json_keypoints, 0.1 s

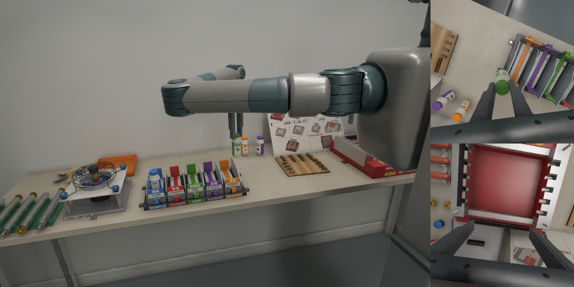R 603 -300 169, 0 0 -100, 0 100 0, 128. L 501 398 208, 0 0 -100, -50 87 -1, 31. Base. Camera -518 655 601, 91 -14 -38, -18 -98 -6
{"right": {"points": [603.7, -300.0, 288.8, 603.3, -374.0, 168.8, 603.3, -226.0, 168.8]}, "left": {"points": [500.4, 398.9, 327.6, 488.2, 420.7, 207.5, 513.8, 376.2, 207.8]}, "base": [0.0, 0.0, 0.000]}

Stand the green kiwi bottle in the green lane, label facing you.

{"right": {"points": [603.5, -299.4, 289.1, 603.2, -373.4, 169.1, 603.2, -225.4, 169.1]}, "left": {"points": [466.1, 466.9, 334.5, 454.3, 487.6, 214.5, 478.1, 446.3, 214.5]}}
